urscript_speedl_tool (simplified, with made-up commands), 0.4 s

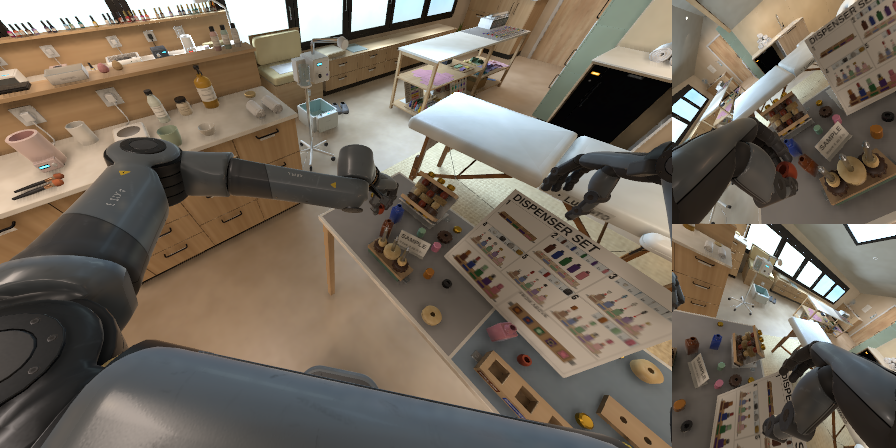R 466 333 320, -1 100 0, 9 0 100, 62, tips 17 7 124, 27 85 125, 6 86 125, -16 86 121. L 131 491 437, 1 100 -1, -75 0 -67, 21, tips 17 -27 123, 25 -64 125, 6 -65 124, -14 -59 120. Base. Camera 1579, 0 79 61, 100 0 0

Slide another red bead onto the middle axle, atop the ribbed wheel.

right: speedl(in_tool([0.000, 0.000, 0.000, 0.00, 0.00, 0.00]), a=5)
right: rq_move(91)
right: set_thumb([0.000, 0.000, 0.000])
right: set_index([0.000, 0.000, 0.000])
right: set_middle([0.000, 0.000, 0.000])
right: set_ring([0.000, 0.000, 0.000])
left: speedl(in_tool([0.141, -0.015, 0.041, 0.00, 0.00, 0.16]), a=5)
left: rq_move(238)
left: set_thumb([0.000, 0.000, 0.000])
left: set_index([0.000, 0.000, 0.000])
left: set_middle([0.000, 0.000, 0.000])
left: set_ring([0.000, 0.000, 0.000])
set_base([0.000, 0.000, 0.000])
